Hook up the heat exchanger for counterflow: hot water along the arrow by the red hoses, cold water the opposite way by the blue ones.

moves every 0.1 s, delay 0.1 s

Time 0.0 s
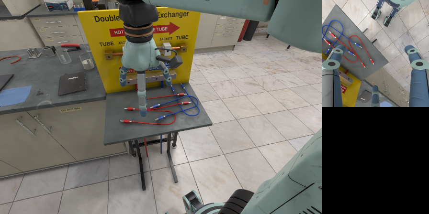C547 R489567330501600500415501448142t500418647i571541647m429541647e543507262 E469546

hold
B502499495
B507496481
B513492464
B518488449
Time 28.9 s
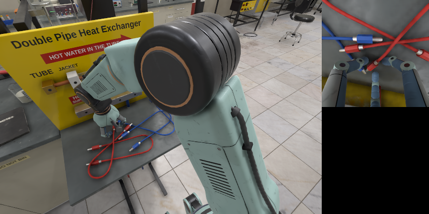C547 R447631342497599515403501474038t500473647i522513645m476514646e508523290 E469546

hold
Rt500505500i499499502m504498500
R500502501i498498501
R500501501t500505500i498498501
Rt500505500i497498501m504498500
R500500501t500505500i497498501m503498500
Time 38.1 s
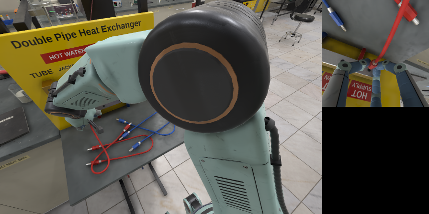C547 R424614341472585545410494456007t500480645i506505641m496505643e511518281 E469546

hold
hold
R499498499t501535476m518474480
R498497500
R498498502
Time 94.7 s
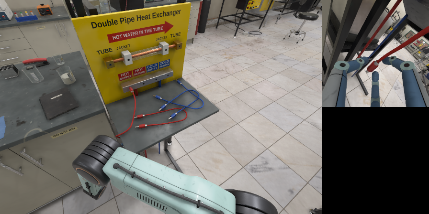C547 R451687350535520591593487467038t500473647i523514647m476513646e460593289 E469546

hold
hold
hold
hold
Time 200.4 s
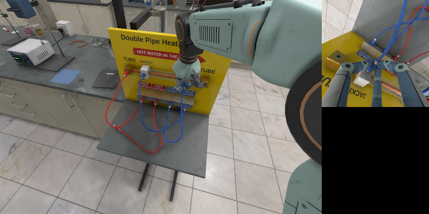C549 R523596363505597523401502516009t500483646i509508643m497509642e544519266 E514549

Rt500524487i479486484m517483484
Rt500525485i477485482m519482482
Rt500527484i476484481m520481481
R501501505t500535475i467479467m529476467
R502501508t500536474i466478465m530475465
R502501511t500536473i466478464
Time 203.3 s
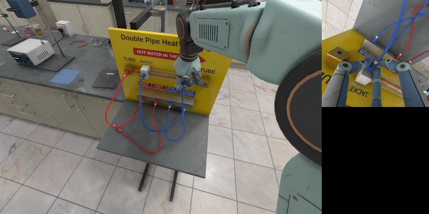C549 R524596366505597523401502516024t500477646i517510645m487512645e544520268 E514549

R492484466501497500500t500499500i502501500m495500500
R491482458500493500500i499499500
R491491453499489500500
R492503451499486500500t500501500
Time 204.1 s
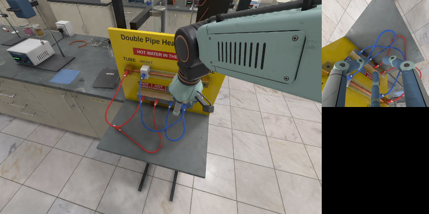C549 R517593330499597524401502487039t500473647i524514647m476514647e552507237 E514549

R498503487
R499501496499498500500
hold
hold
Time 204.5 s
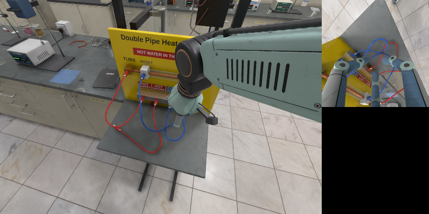C549 R516594324497597524402502481039t500473647i524514647m476514647e553507234 E514549

hold
B500504500
B500510500
B500517500
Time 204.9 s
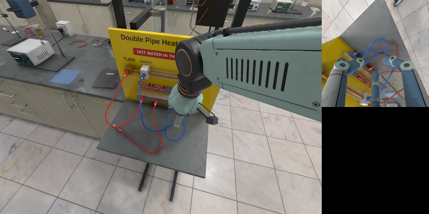C549 R516594324497597523402501480039t500473647i524514647m476514647e551507235 E514549

B499523500
B499529499
B499532499
B499533500
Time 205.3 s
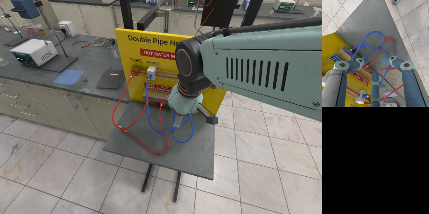C549 R516594325497597523402502480039t500473647i524514647m476514647e551507235 E514549

B499533500
B500532500
B500530499
B499525499
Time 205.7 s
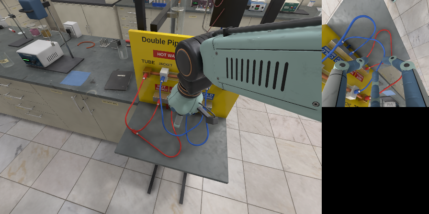C549 R516594324497597523402502481039t500473647i524514647m476514647e551507235 E514549

B499520500
B500514500
hold
hold
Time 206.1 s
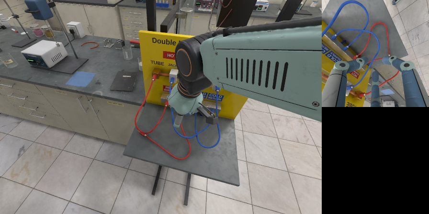C549 R516594324497597523402502481039t500473647i524514647m476514647e553507234 E514549

hold
hold
hold
hold
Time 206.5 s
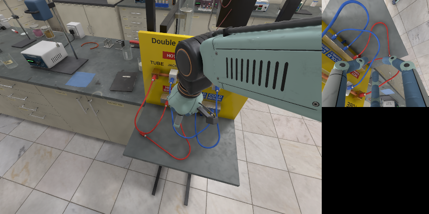C549 R516594324497597523402502481039t500473647i524514647m476514647e553507234 E514549

hold
R496506495500497500500
R491513490500495500500
R488518487500493500500
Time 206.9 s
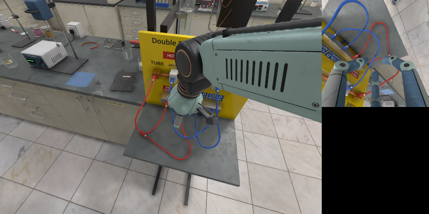C549 R515596323496597523403502478039t500473647i524514647m476514647e553507234 E514549

R488520485500492500500
R486523483499490500500
R484526481499489500500
R482531481500489500500
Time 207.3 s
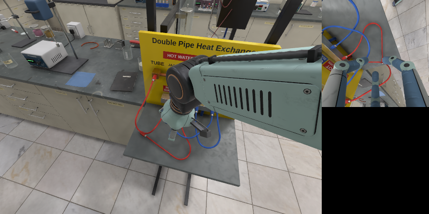C549 R510604317494597522406502467039t500473647i524514647m476514647e552507234 E514549

R482535483500489500500
R483542487500489500500
R485548492499490500500
R487551499499492500500
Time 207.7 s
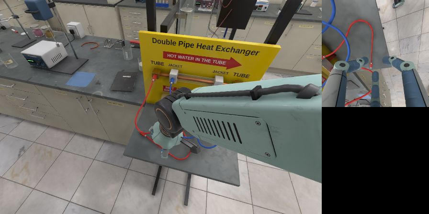C549 R501623309491597521413502450039t500473647i524514647m476514647e546509242 E514549

R488549507500493500500
R486541516500492500500
R483531523500491500500
R481519528500490500500
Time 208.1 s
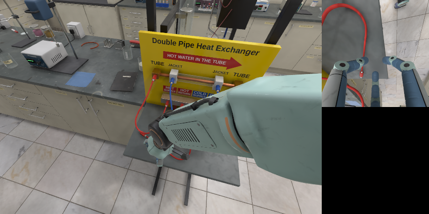C549 R495642314489598518420502440039t500473647i524514647m476514647e536516259 E514549

R482509530501490500500
R483504528501491500500
R485502525500492500500
R487501522500494500500
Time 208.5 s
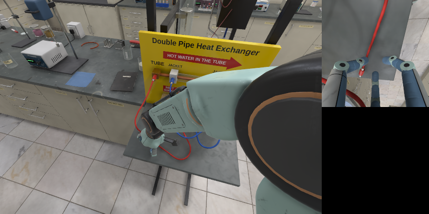C549 R487646326487598516430502429039t500473647i524514647m476514647e530522268 E514549

R489501519500495500500
R492500512500496500500m500500499
R495500508
R497500506500498501500m500499499
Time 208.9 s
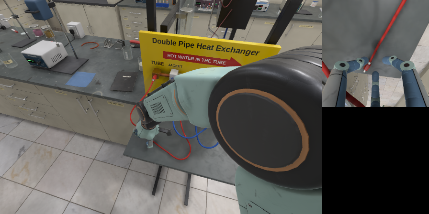C549 R483647332486598515435503424039t500473647i524514647m476514647e528525271 E514549

R498500505
R498500503500499500500
hold
Rm501500501
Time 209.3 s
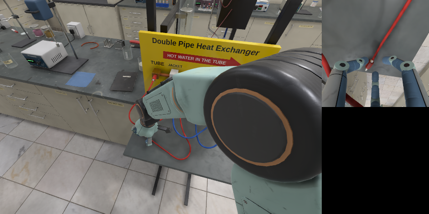C549 R482647334486598515436503423039t500473647i524514647m476513646e527526272 E514549

hold
hold
R499501503500497500500
R497502505500494500500
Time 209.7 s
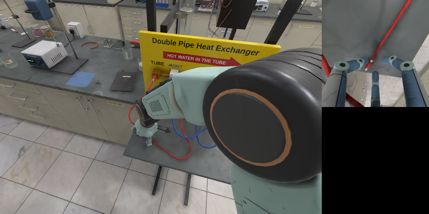C549 R482647334486598515438503422038t500473647i524514647m477514647e527526273 E514549

R495504506500492500500
R494504507500491501500t500499500m500499500
R495506506500492501500
R496508505500494500500
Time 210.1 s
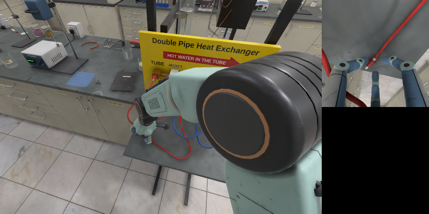C549 R479649337484598513448503415039t500472647i524514647m477514647e526529275 E514549

R498508503
R499507502m500500499
hold
R500503500
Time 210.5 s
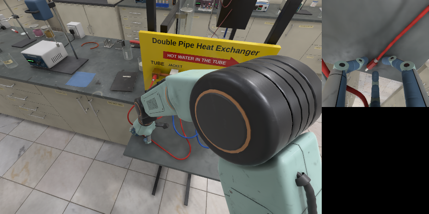C549 R479651338484598513450503414038t500472647i522513646m477513646e525530277 E514549

hold
Rt500501500i502501501
hold
Ri503502501
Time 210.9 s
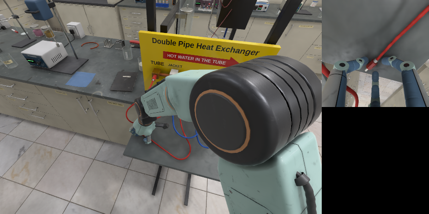C549 R479651338484598513450503414037t500473647i522513645m477513646e525530277 E514549

Ri503502502m500500501
R500503501t500505500i498499501m503498500
hold
R501504501t500505500m504498500
R501505501t500505500i498499501m504498500
R501506500t500505500i499498501m504498500
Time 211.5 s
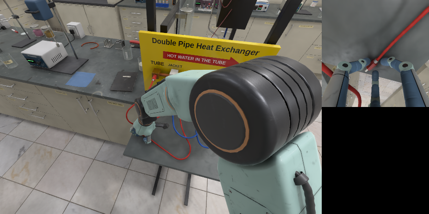C549 R479652338484598513450503414028t500479646i518511645m480512646e525531277 E514549

R500507500t500505500i499499502m504498500
R500507501t500501500i500499502m504498500
R500507501t500503499i501499501m503498499
R499508500t500513494i490492495m516490492
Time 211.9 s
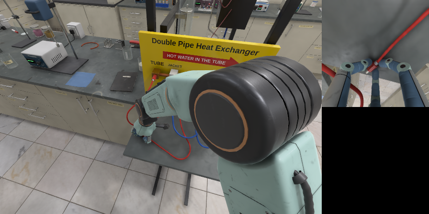C549 R479652338484598513450503414019t500483647i513509644m483511647e525531278 E514549

Rt500522488i480486486m526484482
R499507500t500525485i476484482m528482478
Ri480485484m521483482
Rm517483485
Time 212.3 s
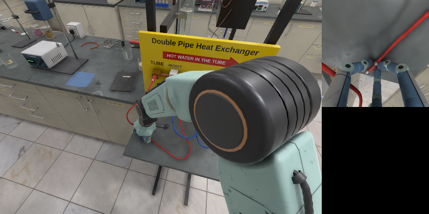C549 R479652338484598514450504414009t500484645i508508642m495510642e524531278 E514549

hold
hold
R501501494498502501500
R503495488498505501500
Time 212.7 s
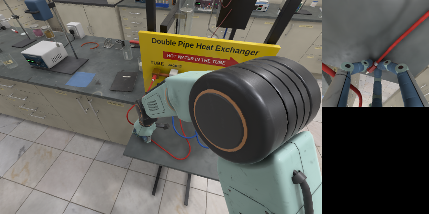C549 R479652338484598514449504414009t500484645i508508642m495510642e525531278 E514549

R508491480499509500500
R513490473500511500500t500519491i487489491m511486491
R516492466500514500500i488489491m510487491
R519491461500516500500t500518491i489490492m509488492
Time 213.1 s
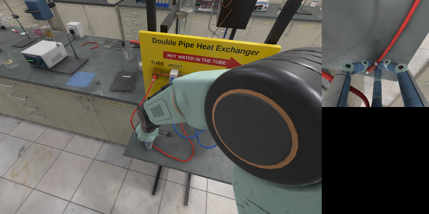C549 R484649326486598516435503424009t500484646i508508642m495510642e529523269 E514549

R524485458499517500500i488489492m510487492
R528478458499517500500
R530468465500514500500t500521489i485488489m513486489
R530459473500511500500t500524487i482486486m515484486
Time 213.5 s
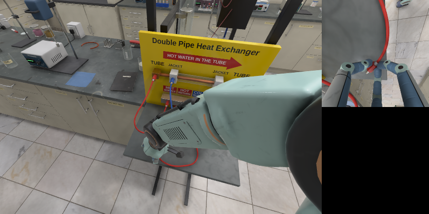C549 R496639310489597520419503441009t500484646i508508643m495510642e539513252 E514549

R531454480499510500500t500526485i480485483m518483483
R532452486499509500500
R533451492499510499500
R534451498499512499500m518482484
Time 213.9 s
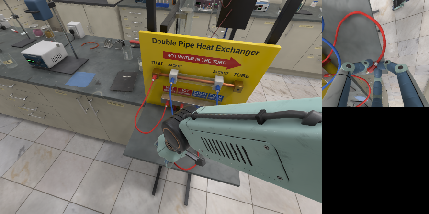C549 R510619303492597521411502454009t500485646i508508642m496510642e554506231 E514549

R535452504499513500500
R536453508499514500500
R538456512500515499500
R541461514500514499500
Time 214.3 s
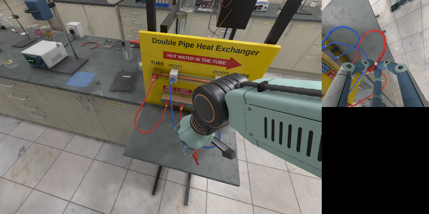C549 R524601305495597522404502471009t500484646i508508642m496510642e559506219 E514549

R546471519500514499500
R550482524500514499500
R552491528500513499500
R552496530500513500500
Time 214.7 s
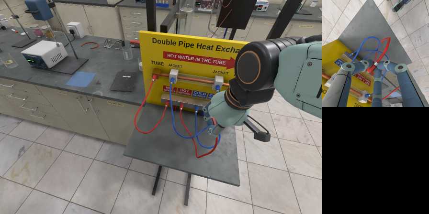C549 R547590315500597523400502494009t500484646i508508642m496510642e556506218 E514549

R551500532500512499500
R546503533500510499500
R537505535500508499500
R529508536500506499500
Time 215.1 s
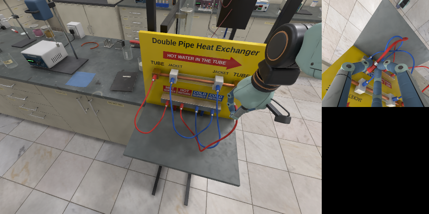C549 R566591329503598522400501509009t500484646i508508642m496510642e555507232 E514549

R521509534501504499500
R515508529501503499500
R510505519
R506504512t500521489i486488489m512486489
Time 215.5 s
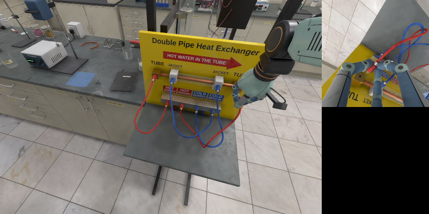C549 R573595341505598522401502514009t500484646i508508642m496510642e557509244 E514549

R503502508t500519490i488489491m510487491
R502501506
hold
hold
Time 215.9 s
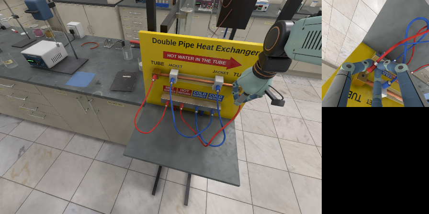C549 R574596344505597522401502514009t500484646i508508643m496510642e557510247 E514549

hold
R501501508498502501500
R503502515497504501500
R503502514498503501500
